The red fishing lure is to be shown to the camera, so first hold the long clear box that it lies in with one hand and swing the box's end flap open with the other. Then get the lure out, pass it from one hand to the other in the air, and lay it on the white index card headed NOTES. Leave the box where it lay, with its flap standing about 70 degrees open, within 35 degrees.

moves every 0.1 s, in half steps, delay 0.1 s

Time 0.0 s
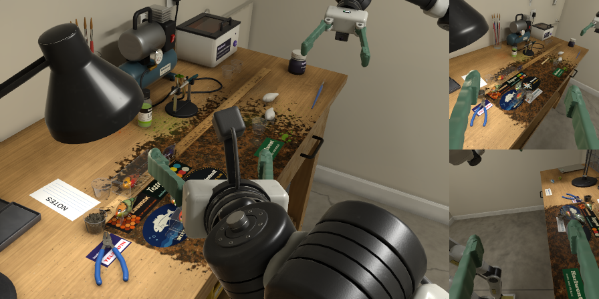C532 R571597519470528409405503531124e669584587 L503584383484528595599502516124e582587284

hold
R500506500 L500506500
R500518500e502510504 L500518500499500498500e502510499
R500532500499500498500e502524508 L500532500e499524498
R502544499e503538510 L500542500e500540500
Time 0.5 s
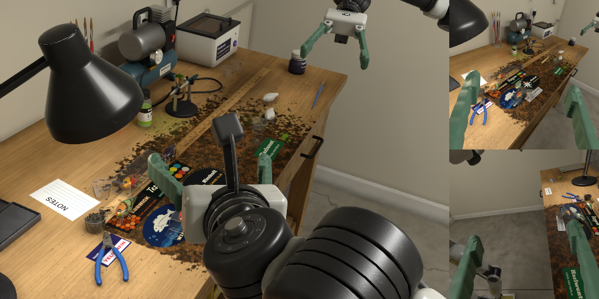C532 R571601519471528409405503531124e670587588 L503588383484529594599501516124e582590284

R500548500e503540510 L500548500e503546501
R500552500e504542507 L500552500e503546501
R500546500e504542507 L500546500500500500500e503544501
R500542500e503542505 L500542500e501544502
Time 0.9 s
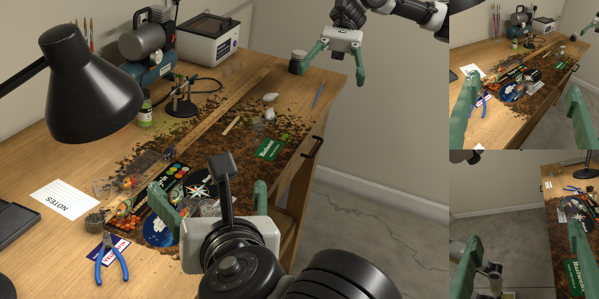C532 R571612519471528409405504532124e670596590 L503599383484529594599501516124e583599284

R500538500e501538506 L500538500e500542500
R500538500e501540506 L500538500e500542500
R500542500e502542504 L500542500e501544502
R500538500e502538504 L500540500e501542502
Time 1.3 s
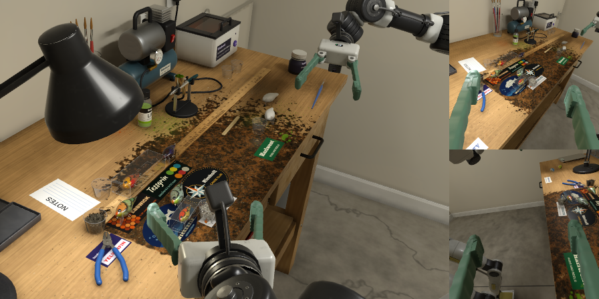C532 R572621519471528409405504531124e671604591 L503607383484529594599501517124e583608284

R500536500e500536504 L500538500e503538501
R500538500e500536504 L500538500e503538501
R500538500e502536504 L500536500e503538501
R498536501e502536504 L500536500501500502500e503538501
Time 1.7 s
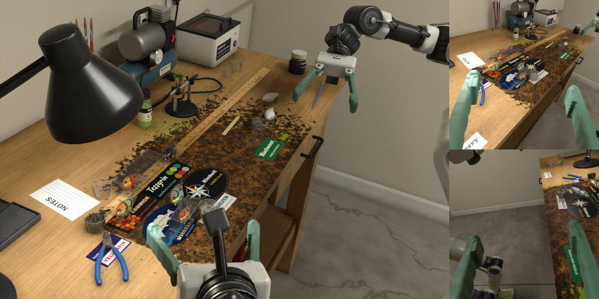C532 R572629519471528409405503531124e671612592 L503615383484529594599501516124e583616285

R498538501e502536504 L500540500e503540501
R500540500e502536504 L500542500e503540501
R500534500e502534504 L500534500e500538500
R500524500501500502500e502530504 L500522500e498532501
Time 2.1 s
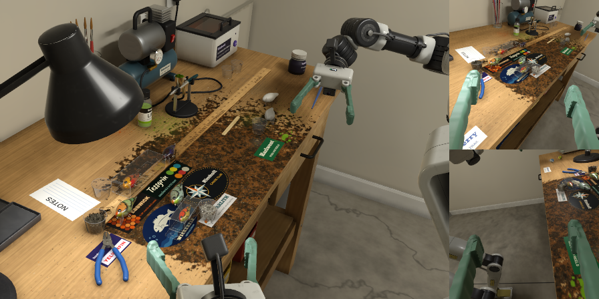C532 R571637519471528409405503531124e671619592 L503624383484528595599502516124e584625285

Re502514504
hold
hold
hold
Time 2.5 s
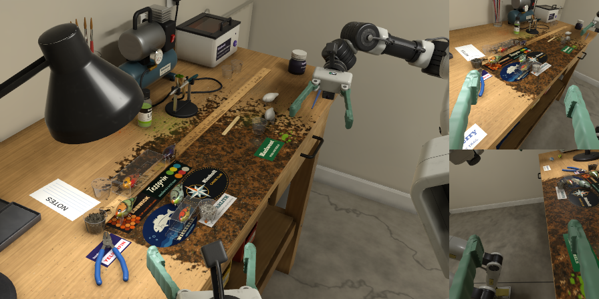C532 R571638519470528409405502532124e671621593 L503624383484528595599502516124e583627285

hold
R462496483502498499460
R424488465506496499460
R403486455508496498460
R405486454508496498463
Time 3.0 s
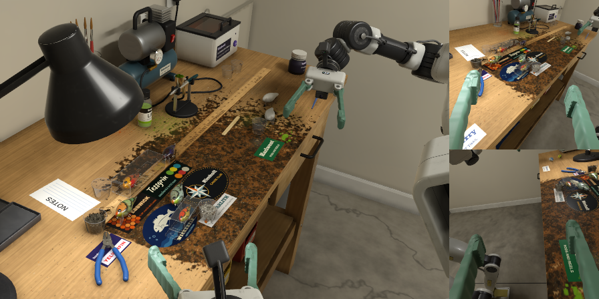C532 R561636514472530409405502530106e654626591 L503625383484528595599502516124e583627285

R407486455508498498500
R408488457508498498500 L502500499
R408492460508500498500
R406494461509500500500
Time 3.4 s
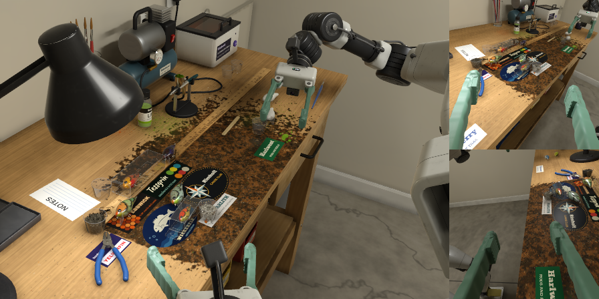C532 R542634505476535410404502527076e628625586 L503625383484528595599502516124e583627285

R407498462511502499500
R407500462512504496500e411462467
R405504463512506496500e417450469
R402508467513508498500
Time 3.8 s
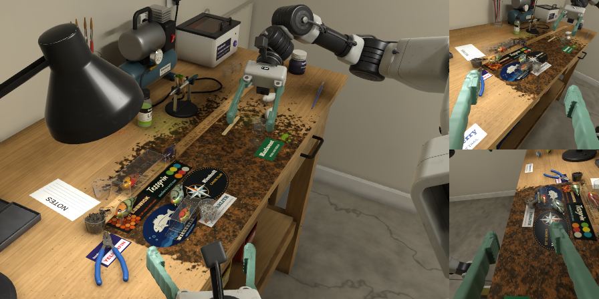C532 R522633496476542413404502528076e608617579 L503625383484528595599502516124e583627285

R403512469513510498500
R403514469514510497500
R401516470514510497500
R400516468513512495500
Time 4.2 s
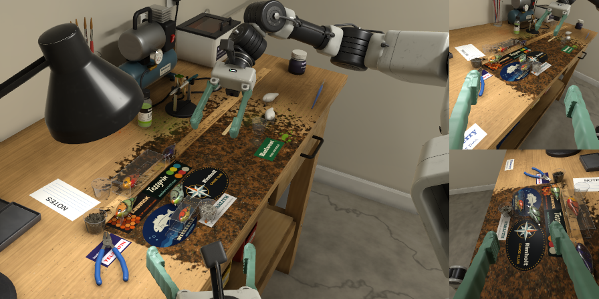C532 R501636489473551418405502532076e591608567 L503625383484528595599502516124e583627285

R400518470513512495500
R402518471514512497500
R407518471514512497500
R411520471514512497500e443440401
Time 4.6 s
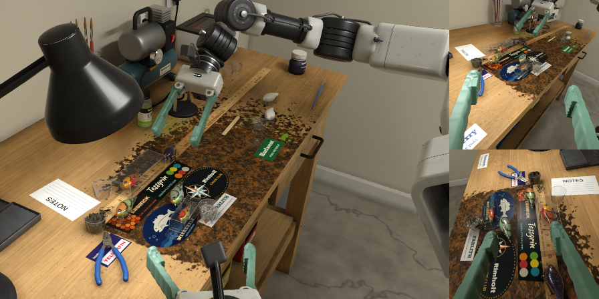C532 R481640482469559425408501539076e576596548 L503625383484528595599502516124e583627285

R437512483e463452427
R470504495e487478471
hold
R500502504500502500500
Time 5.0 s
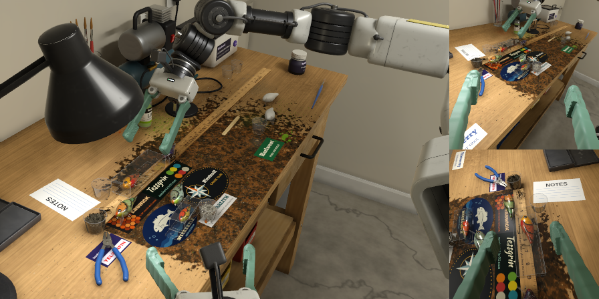C532 R470641479467563430410501543076e570589538 L503625383484528595599502516124e583627285

hold
R498522492
R495548487
R495562487
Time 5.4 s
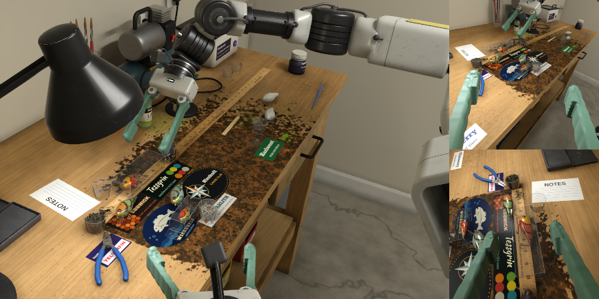C532 R470644478467563430410500543076e570592537 L503625383484528595599502516124e583627285

R495558491
R496548493501502502500
R498534496
R500522500
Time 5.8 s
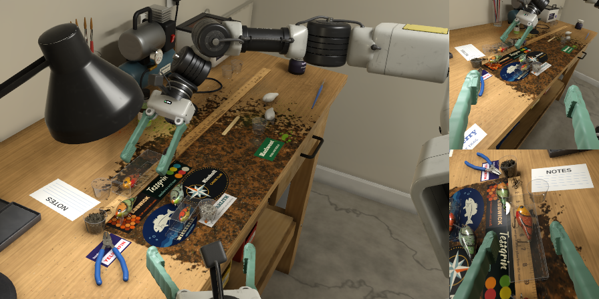C532 R469656476466563430410500544076e570598536 L503625383484528595599502516124e583627285

R501510502
R500504500
hold
hold
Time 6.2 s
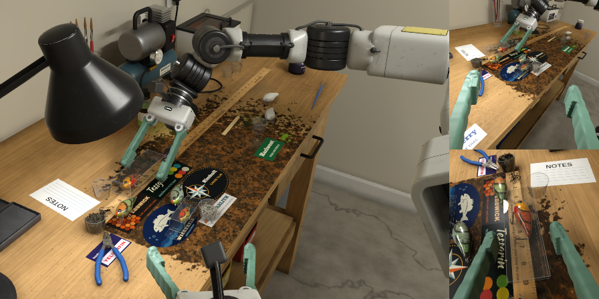C532 R469658477466563431410500544076e570598536 L503625383484528595599502516124e583627285

R500500500499500498465
hold
hold
hold
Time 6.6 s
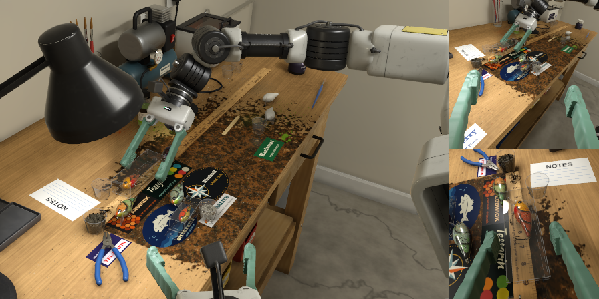C532 R469658476466563430410501544063e570598535 L503625383484528595599502516124e583627285

hold
hold
hold
R500500500501500502494
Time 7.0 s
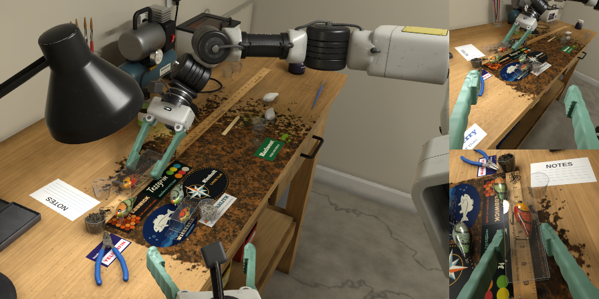C532 R469658476466563430410501544046e570598535 L503625383484528595599502516124e583627285

hold
R500500500500500500500
hold
hold
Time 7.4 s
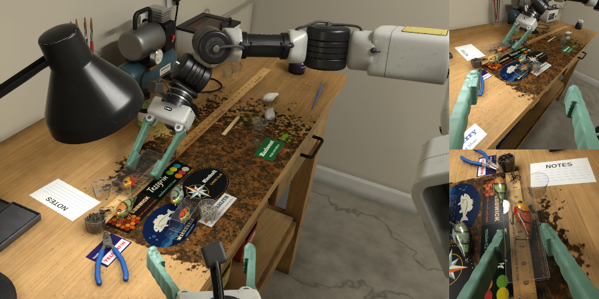C532 R469658477466563430410500544046e570598536 L503625383484528595599502516124e583627285

hold
R500478500 L493508539503506501460
R501456502 L487514581504510500460
R505436506 L485518598504512500460
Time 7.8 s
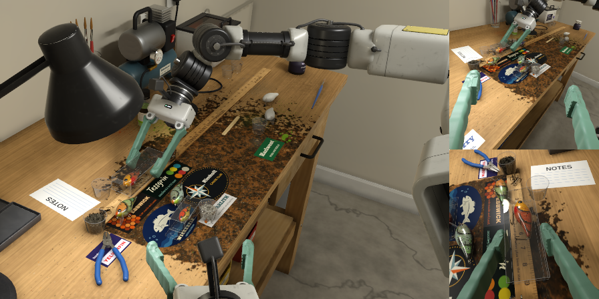C532 R469653477466563431410500544046e570596537 L502626391487527596599502513123e578626285

R515432508 L486518595504512500500
R534450514e519500546 L488516582504510500460e435460504
R548474518502500499500e532524558 L493514569504510500466
R554490522 L492514560504510500500
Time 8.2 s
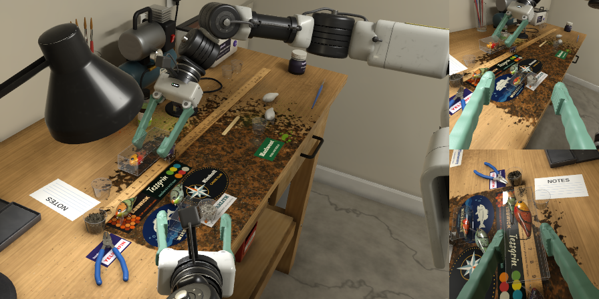C532 R475643479465564432411499545046e575596547 L499630409496524597600501503071e564618287

R549492513 L492512551504510500500
R546494501 L494512541504510498500
R544494493499498498500 L496512536504508498500
R541494492 L496510536504508500500
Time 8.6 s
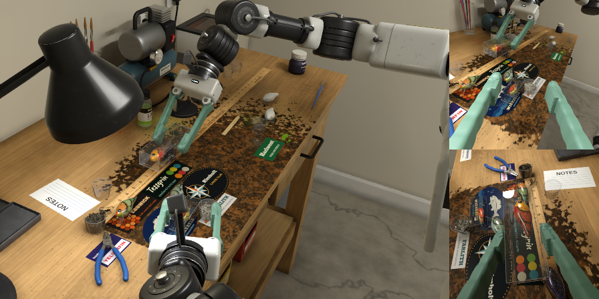C532 R486641480466564431410500545046e581600557 L498632419505521598600500495065e554614290

R545494491 L498512539504510500500e465546538
R551490485497496499500 L498514544504514498500e458556550
R558488482 L498514548505518497500
R564488476498496501500 L499514550506520499500
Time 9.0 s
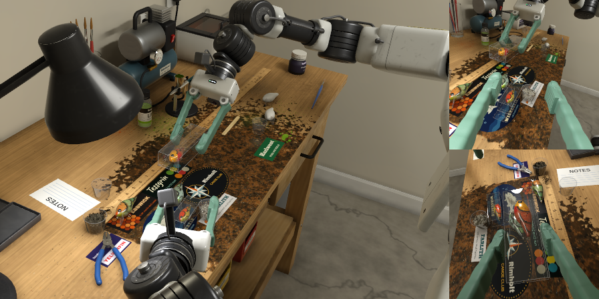C532 R496639478467564431410500543046e586604563 L498635428514517597599500486065e545625300

R571486473498496501500 L500520556506524499500
R575486471 L500522561508526498500
R549490482497496499500 L501524567508530498500
L500524565508528498500
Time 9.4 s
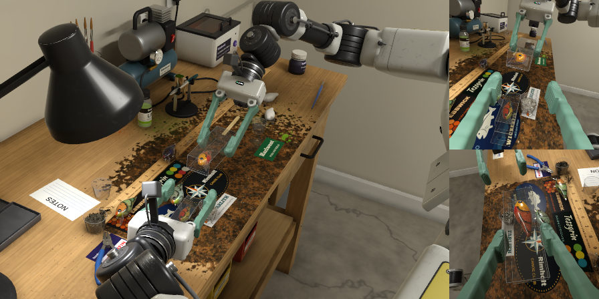C532 R510637473467563430409500542046e592608568 L498639440533511594594500466065e531631318

L499514543504518498500
R497500499
hold
hold
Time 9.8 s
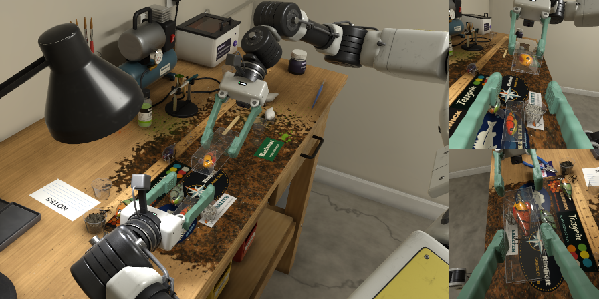C532 R510637473468563429409500541046e592608568 L498641446541509591591500459065e525631326

L498500501500500500500
L498502501
hold
R500500500
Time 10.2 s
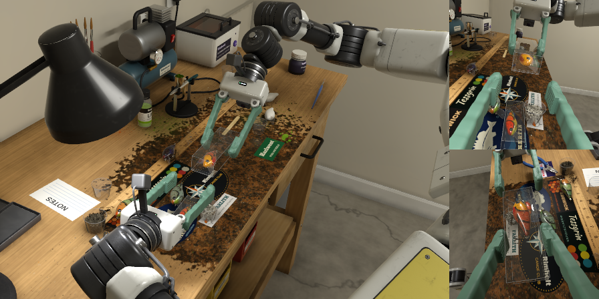C532 R510637473468563429409500541046e592608568 L498641446541509591591500459065e525631326

hold
hold
hold
L510498524
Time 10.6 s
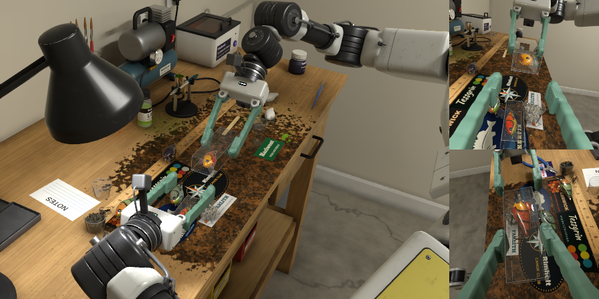C532 R509637473468563429409500541046e592608568 L498641446541509591591500459065e525631326

R500500500 L522498547498500501500
L525498550
L516498537
L509500518
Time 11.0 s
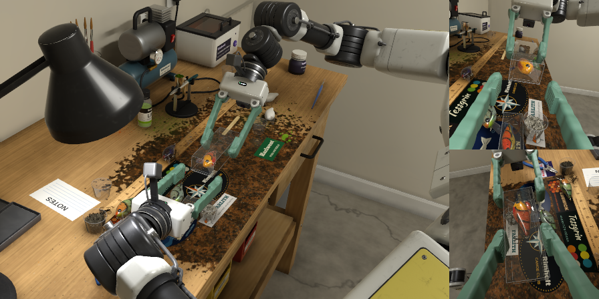C532 R509637473468563429409500541046e592608568 L502641455541510591591500459065e525634330

R499500498 L504500507
L501500502
hold
L500500500500498500476
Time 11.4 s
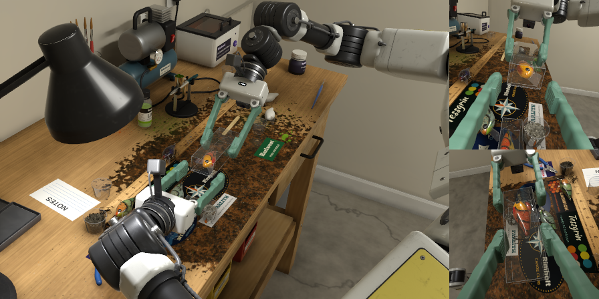C532 R509637472468563429409500541046e592608568 L502641456541510591591500459065e525634331

hold
L500500500500500500500
L500500500
hold
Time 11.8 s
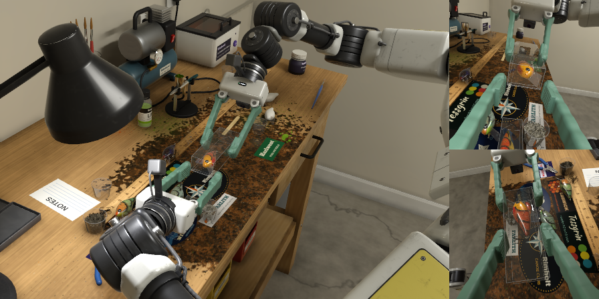C532 R509637472468563429409500541046e592608568 L502641456540510591591500459047e525635331

hold
L501500497
L498500492
L495500485
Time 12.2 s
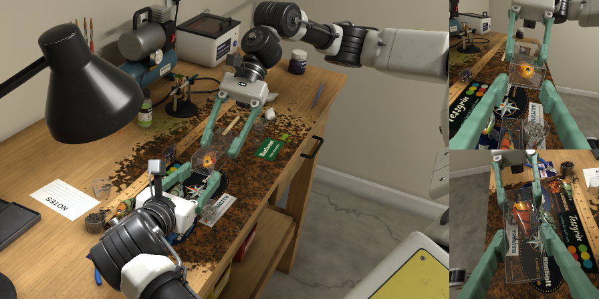C532 R509637472468563429409500541046e591608567 L502641456540510591591500459047e525634330

L492500479
L488500477
L486502473
L485502470
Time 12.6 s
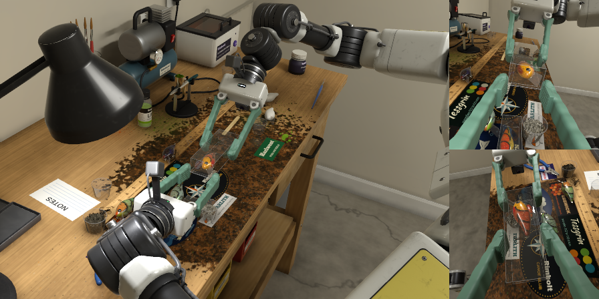C532 R509637470468562428409500540047e591609567 L502641453541509591591500459047e525633329

L484502468
R504500521504502498500 L481502467500498500516
L484502472
L495500491500500500500
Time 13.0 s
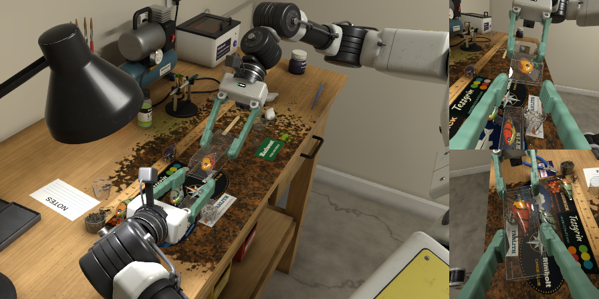C532 R509637473468563429409500541046e591608568 L499641448540510591591500459058e526631326

hold
hold
hold
hold
L485490467504500498500
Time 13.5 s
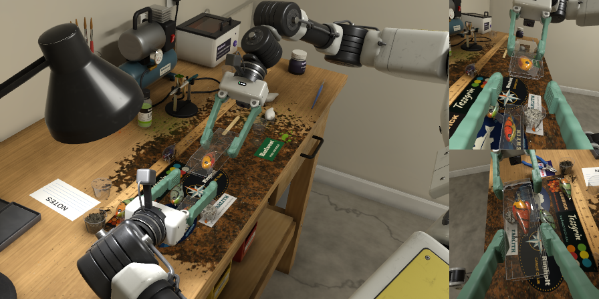C532 R509637473468563429409500541046e591608568 L499641448541510591591500459063e525631326

R503502505502502499500 L471482439507500496500
R517512534507512496500 L476486449507500496500
R534522566514522493500 L494496483
R542528582519526488500
